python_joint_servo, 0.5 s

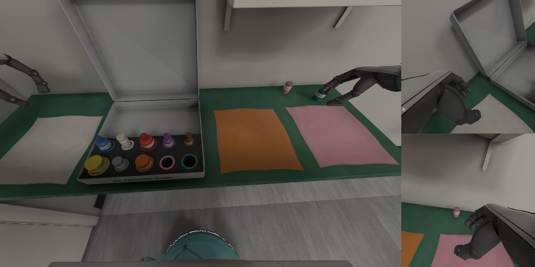R joints 115 87 -90 104 -91 50 -134, 586 -418 98, 15 45 -88, 95 -31 0, 51, tips 15 14 124, 22 79 126, 4 80 125. L joints 101 89 -61 102 101 -73 9, 523 437 152, -3 -21 -98, -99 15 0, 43, tips 15 -18 124, 21 -76 126, 4 -76 126. Torso joints 115. Base. Camera 235 0 374, 59 0 -81, 0 -100 0
right.servo_j([2.010, 1.518, -1.574, 1.817, -1.590, 0.880, -2.345])
right.gripper.move(0.051)
right.move_thumb(0.015, 0.014, 0.124)
right.move_index(0.022, 0.079, 0.126)
right.move_middle(0.004, 0.080, 0.125)
left.servo_j([1.759, 1.550, -1.058, 1.776, 1.767, -1.267, 0.162])
left.gripper.move(0.043)
left.move_thumb(0.015, -0.018, 0.124)
left.move_index(0.021, -0.076, 0.126)
left.move_middle(0.004, -0.076, 0.126)
torso.move(0.115)
base.move(0.000, 0.000, 0.000)

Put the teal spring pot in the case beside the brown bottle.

right.servo_j([2.074, 1.425, -1.697, 1.508, -1.556, 0.825, -2.409])
right.move_index(0.021, 0.080, 0.126)
left.servo_j([1.757, 1.550, -1.060, 1.775, 1.767, -1.265, 0.161])
left.move_middle(0.004, -0.076, 0.125)
